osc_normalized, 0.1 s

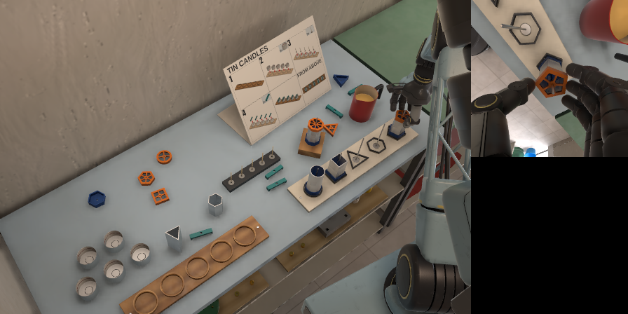R 604 -468 122, 3 -1 -100, 90 -44 3, 50, tips 0 -36 176, 30 34 178, 0 38 179, -30 34 178. Base. Camera -69 531 1349, 52 -27 -81, -46 -89 0

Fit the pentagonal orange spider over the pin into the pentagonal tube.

[0.000, 0.000, 0.000, 0.000, 0.000, 0.000, 0.28, 0.000, -0.011, 0.000, 0.000, 0.008, 0.000, 0.000, 0.009, 0.000, 0.000, 0.008, 0.000, 0.000, 0.000, 0.000]
